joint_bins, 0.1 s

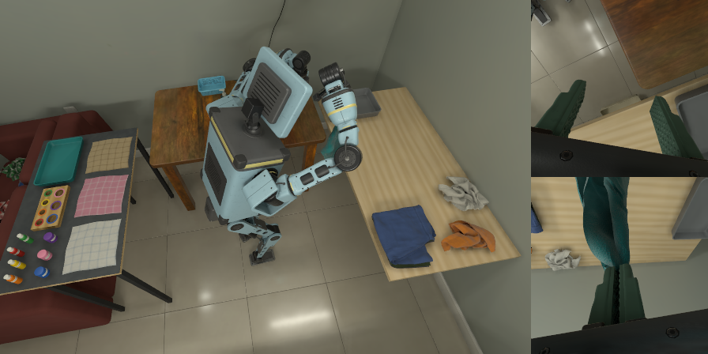R joints 139 19 -65 87 88 -115 68, 470 -84 1377, 51 1 -86, 0 100 0, 3. L joints 116 48 -68 103 102 -115 4, 452 263 1173, 0 0 -100, 81 59 0, 68. Torso joints 464. Base. Camera -199 -783 2207, 21 51 -83, 90 -42 -4

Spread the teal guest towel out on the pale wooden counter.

128 127 128 128 128 128 128 0 128 129 128 128 128 128 128 157 128 130 124 119
